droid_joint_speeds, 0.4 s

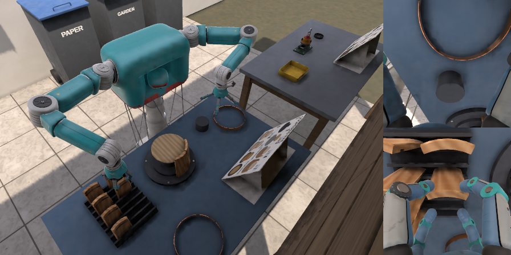R joints 79 89 -85 99 102 -81 -23, 419 -467 176, -9 -2 -100, 66 75 -7, 50, tips 0 -32 123, 31 0 123, 0 31 123, -32 0 123. L joints 79 64 -83 128 -96 77 116, 354 217 125, 1 0 -100, 82 57 1, 126, tips 0 105 99, 104 0 100, 0 -104 100, -104 0 100. Torso joints 439. Base. Camera 972 -570 1067, -48 44 -76, 67 74 1

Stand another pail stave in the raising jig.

[-0.06, -0.02, -0.01, -0.01, -0.02, 0.07, 0.01, 0.73, 0.000, 0.026, 0.000, -0.029, 0.000, 0.000, 0.000, -0.026, 0.000, 0.024, 0.000, 0.000, 0.00, 0.00, 0.00, 0.00, 0.00, 0.00, 0.00, 0.00, 0.000, 0.000, 0.000, 0.000, 0.000, 0.000, 0.000, 0.000, 0.000, 0.000, 0.000, 0.000, 0.000, 0.000, 0.000, 0.000]
